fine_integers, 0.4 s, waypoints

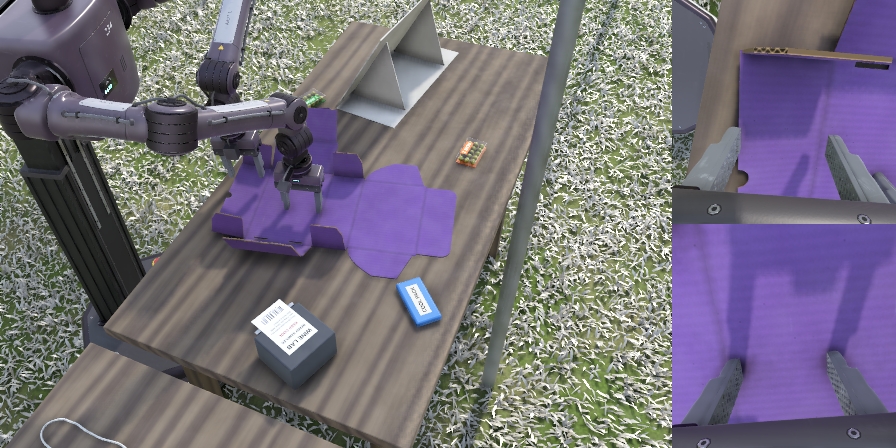R 535 -22 15, 0 0 -100, -100 2 0, 69. L 376 45 48, 11 0 -99, 99 -1 11, 70. Base. Camera 891 -1108 1156, -17 66 -73, 98 19 -6
53535,-2168,1479,22034,-22392,40,6949,37649,4477,4780,21799,21505,1180,6977,0,0,0

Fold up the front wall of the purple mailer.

53356,-2233,-1,22059,-22346,77,6966,36787,4525,2182,21547,21249,1713,6976,5,19,-3
